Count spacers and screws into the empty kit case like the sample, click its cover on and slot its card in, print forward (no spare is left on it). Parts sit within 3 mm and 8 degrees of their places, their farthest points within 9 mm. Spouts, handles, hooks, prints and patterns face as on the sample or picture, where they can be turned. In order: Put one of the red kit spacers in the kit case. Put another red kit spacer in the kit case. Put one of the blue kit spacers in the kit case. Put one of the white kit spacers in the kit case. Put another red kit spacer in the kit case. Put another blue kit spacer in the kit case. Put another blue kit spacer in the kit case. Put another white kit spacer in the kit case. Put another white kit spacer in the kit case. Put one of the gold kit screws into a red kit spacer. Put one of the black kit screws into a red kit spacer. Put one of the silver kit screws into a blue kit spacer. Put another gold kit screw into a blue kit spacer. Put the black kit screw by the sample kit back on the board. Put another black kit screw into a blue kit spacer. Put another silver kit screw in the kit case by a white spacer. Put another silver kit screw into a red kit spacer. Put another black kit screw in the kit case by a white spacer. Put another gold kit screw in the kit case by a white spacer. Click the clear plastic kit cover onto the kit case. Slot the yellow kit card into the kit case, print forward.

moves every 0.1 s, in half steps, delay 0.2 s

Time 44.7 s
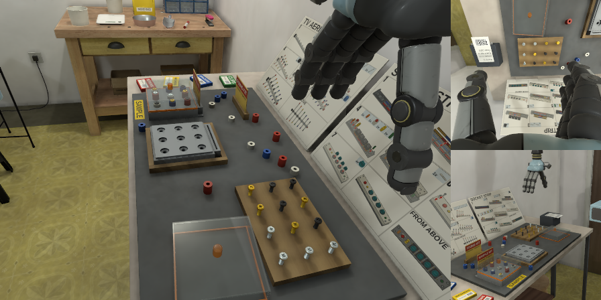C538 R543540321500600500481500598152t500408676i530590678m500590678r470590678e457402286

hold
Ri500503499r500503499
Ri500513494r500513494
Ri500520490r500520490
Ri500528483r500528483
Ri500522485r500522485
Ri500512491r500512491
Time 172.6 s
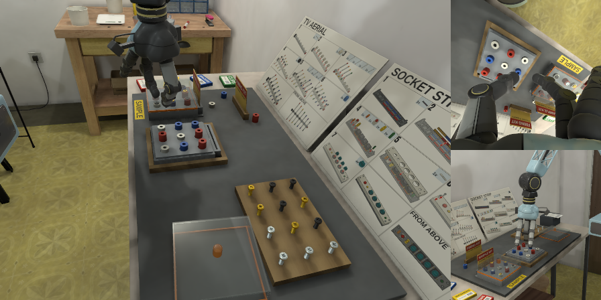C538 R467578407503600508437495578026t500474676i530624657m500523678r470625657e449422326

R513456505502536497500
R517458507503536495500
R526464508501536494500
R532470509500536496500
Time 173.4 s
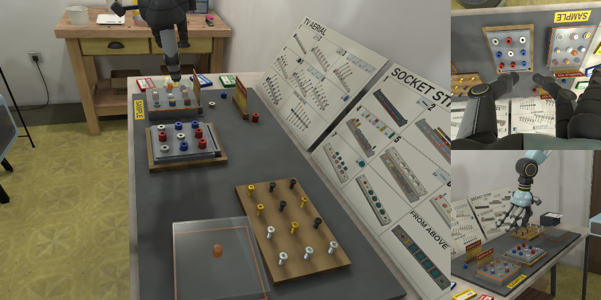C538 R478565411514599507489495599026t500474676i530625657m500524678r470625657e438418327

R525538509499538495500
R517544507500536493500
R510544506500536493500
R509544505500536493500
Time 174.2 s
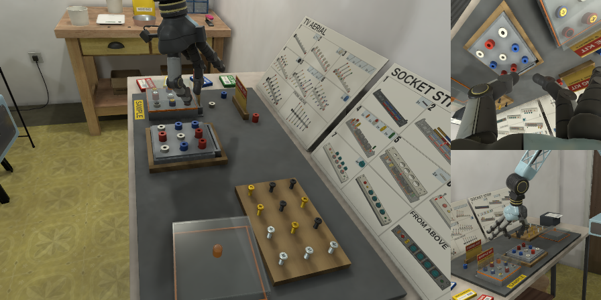C538 R486583414522597494544495589026t500474676i530625657m500524678r470625657e440428348

R502532501498524496500
R500528500499520497500e505520528
R500526500499514497500
R502524501499510497500
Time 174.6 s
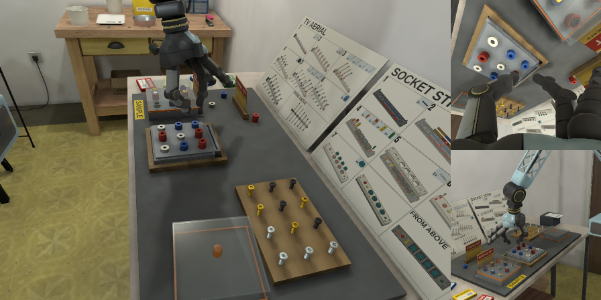C538 R486590414523597488561495579026t500474676i530625657m500524678r470625657e440433356

R499522502
R498514499
R501506498
R501502498
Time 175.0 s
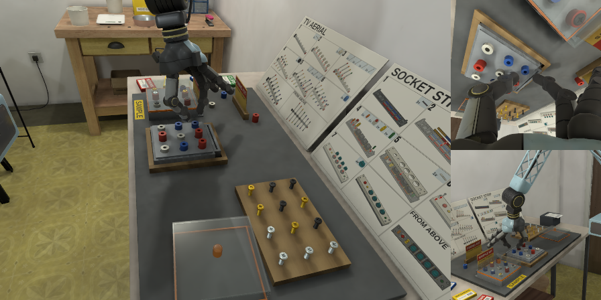C538 R486595414523596487564495576026t500474676i530625657m500524678r470625657e440436360

hold
hold
hold
hold
R499486502m500498499
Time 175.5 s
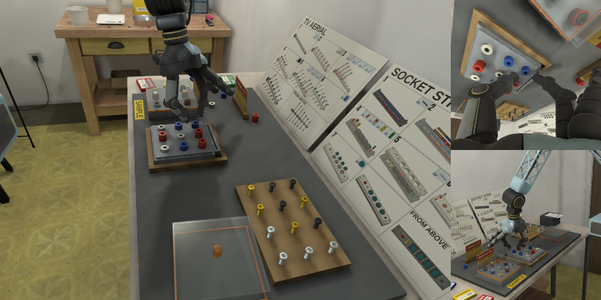C538 R486595414523596487564495577026t500474676i530625657m500524678r470625657e440436360

R501474498t500503499i500497503m500494498r500498501
R525470477501500503500t500501500i500500499m500499500r500500499
R551478455504500505500t500501500i500499500m500498500r500500499
R573486441505500507500t500504499i500497502m500495499r500496504
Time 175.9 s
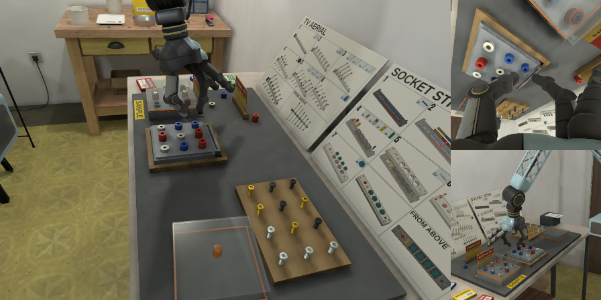C538 R488591412523597487564495577022t500475675i530624658m500520677r470623658e441434357

R580490433507500508500t500500501i500505496m500501501r500501499
R581496431507500508500i500505496
R582498429507498508500t500498501i500505496m500504501
R584498430507498508500i500504496r500505496
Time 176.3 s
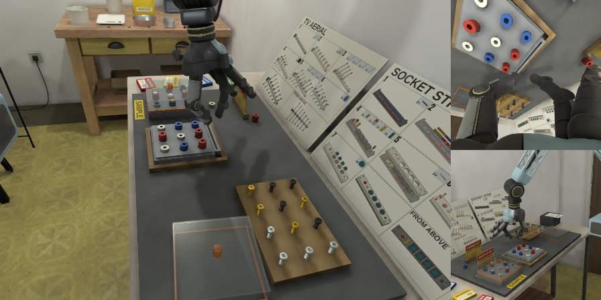C538 R504589399517598492564495577021t500476676i530621660m500520678r470621660e451431345

R584500430508500507500i500502498r500505496
R582502429508500507500i500502498
R582502429507500508500i500504496
R580504433507500508500
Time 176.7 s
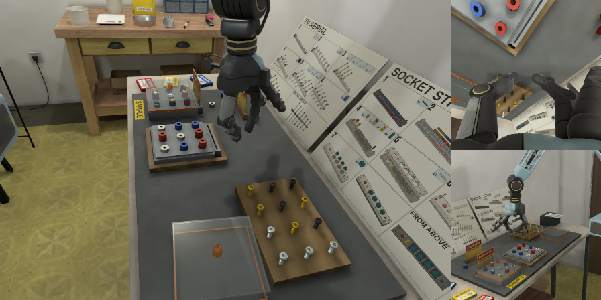C538 R522589384512599497563495577024t500475676i530622659m500522678r470624658e464432331

R576506435507500508500
R567510444506498506500
R557514452506498506500
R544516463
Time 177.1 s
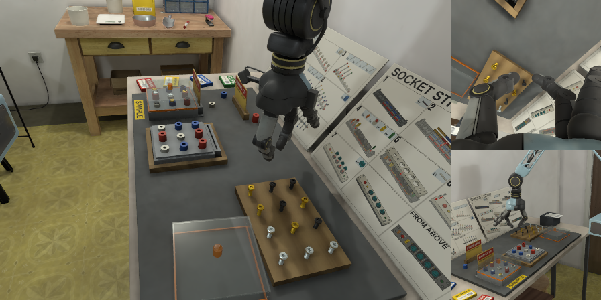C538 R539590370505600501563495578024t500475676i530622659m500522678r470625657e476436318

R531520474503500502500
R521520484
R513518489
R506514494
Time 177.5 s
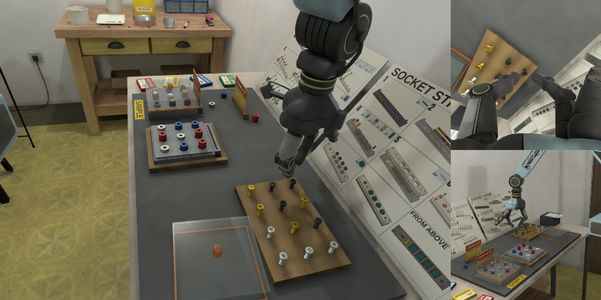C538 R546595364503600504563495578024t500475676i530622659m500522678r470625657e483440312

R501508498
hold
hold
hold
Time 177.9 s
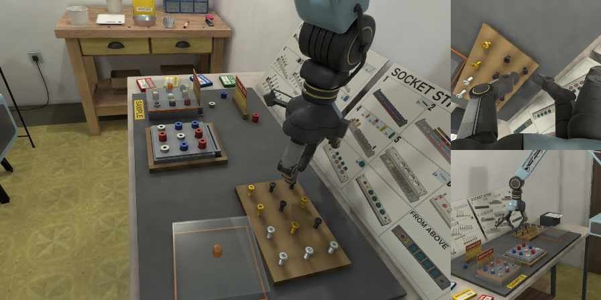C538 R547597363503600504563495578024t500475676i530622659m500522678r470625657e484441313

R500508500
R500518500
R500522500
R500520500
R500516500
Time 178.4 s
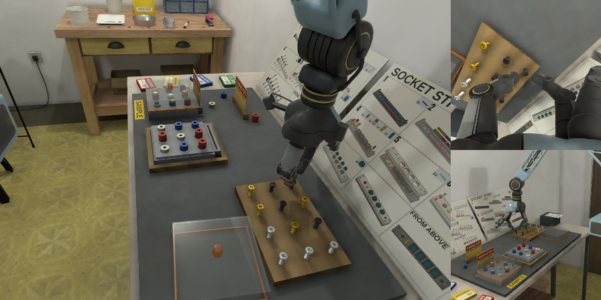C538 R547600363503600504563495578024t500475676i530622659m500522678r470625657e486443314

R500514500t500502500i500502498m500498500
R500510500t500505500m500495500
R500506500t500505500
Rt500505500i500503497m500495500
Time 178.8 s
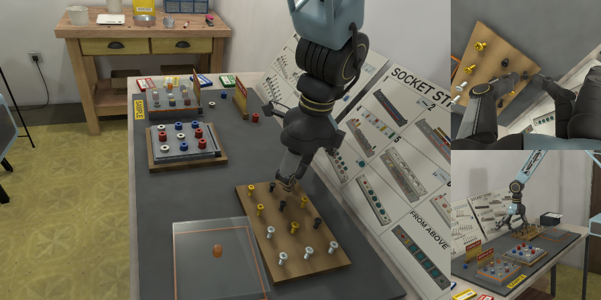C538 R547603363503600504563495578021t500477676i530622660m500521678r470625657e487445314

Rt500505500m500495500
Rt500505500m500495500
Rt500501499m500499499
Rt500503498i500503497m500494497r500499501
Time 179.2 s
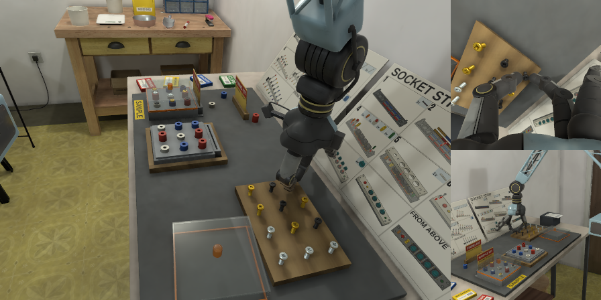C538 R547603363503600504563495578012t500482676i530621661m500516679r470625657e487445315

Rt500506497i500499501m500490495r500495504
Rt500507497i500495504m500488495r500492507
Ri500493506m500489496r500493506
R498498499i500492506r500492506
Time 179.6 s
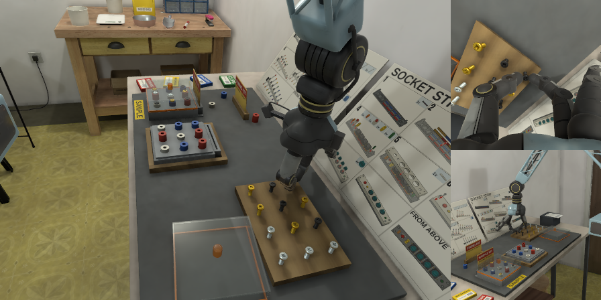C538 R547603363503600504563495578010t500482675i530618663m500515677r470621661e487445315

R498486499i500493505r500492506
R499470502r500492506
R492444507i500499501r500492505
R478428518499498502500
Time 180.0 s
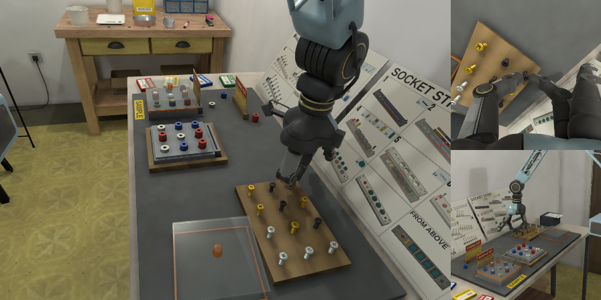C538 R547600363503600504563495578009t500482675i530607671m500515677r470612668e486443314

R456432537499494502500i500501499r500498501
R435448553500492500500r500496502
R424466565500494500500r500495503
R417478568499494502500i500497502
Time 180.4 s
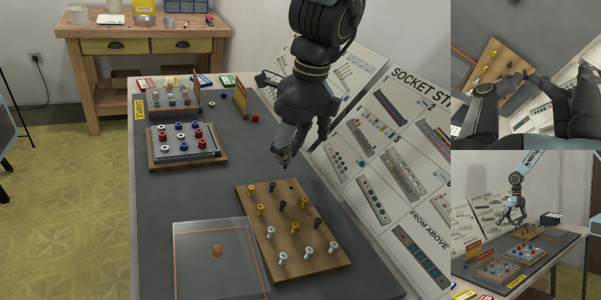C538 R538587371503600504560495580009t500482675i530607671m500515677r470606671e476434314

R417490568499492502500i500496502r500496502
R417496568500492500500
R416498570500494500500
R416500570502494501500i500496502r500498501
